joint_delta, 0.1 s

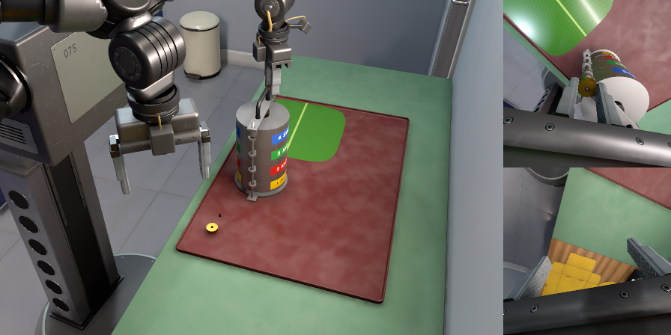R joints 147 30 -125 117 -66 41 -139, 440 -240 362, 0 0 -100, 76 65 0, 110. L joints 130 38 -121 130 -67 21 39, 419 261 243, 0 0 -100, 67 -75 0, 26. Torso joints 740. Base. Camera 788 -718 867, -30 70 -64, 92 40 1

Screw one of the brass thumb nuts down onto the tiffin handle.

R501500500499499501499500 L503497496499502502180474 T499 B500500500
